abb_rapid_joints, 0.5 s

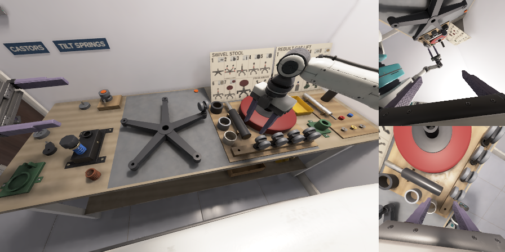R joints 76 69 -75 107 85 -93 108, 430 -362 145, 1 0 -100, -95 -33 -1, 70. L joints 44 49 -17 62 140 -101 85, 494 285 331, 0 -100 0, 95 0 31, 128. Torso joints 340. Base. Head -12 50. Camera 145 -16 555, 63 -13 -77, -21 -98 0
T_ROB_R: MoveAbsJ [75.7,69.2,-74.6,106.6,85.4,-92.9,107.6], vmax, fine, tool0;
T_ROB_R: g_MoveTo 69.9;
T_ROB_L: MoveAbsJ [43.8,48.8,-16.6,61.8,140.1,-101.2,85.0], vmax, fine, tool0;
T_ROB_L: g_MoveTo 128.0;
Set_torso [340.3];
Set_base [0.0,0.0,0.0];
Set_head [-12.0,50.0];

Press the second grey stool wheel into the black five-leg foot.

T_ROB_R: MoveAbsJ [72.0,81.2,-74.0,113.5,86.7,-89.4,123.3], vmax, fine, tool0;
T_ROB_L: MoveAbsJ [43.9,48.8,-16.7,61.6,140.1,-101.2,85.0], vmax, fine, tool0;
Set_head [-11.9,50.0];
